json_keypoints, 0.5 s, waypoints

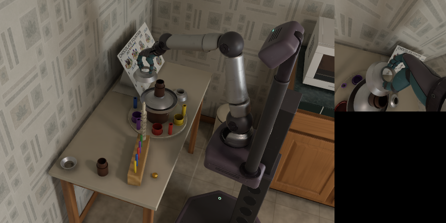R 602 -126 324, 1 0 -100, 96 -29 1, 49, tips 14 13 124, 23 78 125, 6 78 125, -10 42 56, -22 42 51. Base. Camera -116 1192 1398, 30 -68 -67, -89 -46 7
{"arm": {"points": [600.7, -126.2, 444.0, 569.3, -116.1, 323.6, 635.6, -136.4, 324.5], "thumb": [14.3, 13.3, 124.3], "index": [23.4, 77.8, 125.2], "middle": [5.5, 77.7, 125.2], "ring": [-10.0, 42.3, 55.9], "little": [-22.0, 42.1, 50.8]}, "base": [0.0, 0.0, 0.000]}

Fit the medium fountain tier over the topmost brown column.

{"arm": {"points": [526.9, -146.8, 422.7, 502.1, -138.2, 302.5, 553.3, -156.9, 302.9], "thumb": [16.7, 43.7, 117.4], "index": [21.8, 62.4, 122.5], "middle": [5.7, 62.4, 121.2], "ring": [-10.2, 42.5, 55.8], "little": [-21.6, 42.1, 50.7]}}
